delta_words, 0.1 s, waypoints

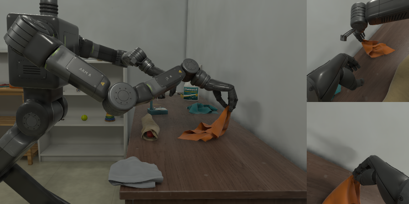R 299 197 946, 36 93 -4, 92 -36 -13, 0, tips 15 43 124, 24 50 126, 4 48 125, -13 47 121, -28 49 109. L 57 171 1107, 22 97 -9, -91 24 33, 34, tips 15 -22 125, 21 -72 126, 4 -71 126, -13 -72 122, -27 -74 109. Base. Camera 1108, 0 18 98, 100 -1 0

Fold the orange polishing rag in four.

R left 10 up 15 away 10 cw 14 tipleft 2 open 1t502519492i495486494m501495497r500500500l500501500 L up 1 near 1 open 1t500500500i500500500m500500500r500500500l500500500 B500500500
